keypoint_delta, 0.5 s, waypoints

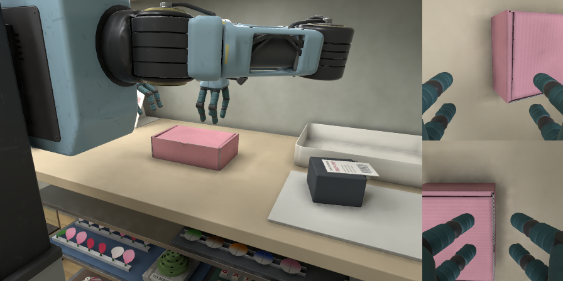R 7 198 795, -3 100 9, -42 7 -90, 35, tips 18 -25 131, 19 26 131, -19 26 131, -19 -26 131. L -224 224 972, 38 92 -6, 83 -37 -43, 79, tips 19 48 131, 19 -47 131, -19 -48 131, -19 48 131. Base. Camera 1223, 0 33 95, 100 -1 0

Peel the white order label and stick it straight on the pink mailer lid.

R500500500503500504499501496t500500500i500500500m500500500r500500500 L500500500505498498497502502t500500500i500500500m500501500r500500500 B518486499
